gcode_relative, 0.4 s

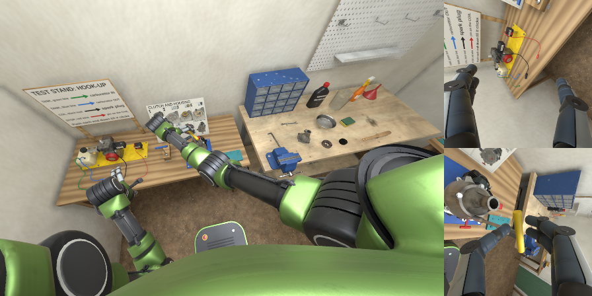R 653 58 1141, 41 -70 -59, 31 -50 81, 24, tips 0 -21 145, 12 20 146, -12 20 146. L 426 386 1147, 69 33 -65, -58 -28 -76, 126, tips 0 75 145, 12 -74 147, -12 -74 147. Base. Head -12 58. Camera 101 -12 1834, 52 -11 -85, -21 -98 0

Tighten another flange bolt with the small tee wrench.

T1 G91 G1 X-3.0 Y4.5 Z4.6 A0.2 B0.0 C0.0 S26.0
T1 M100 (thumb) 0.0 -1.2 0.5
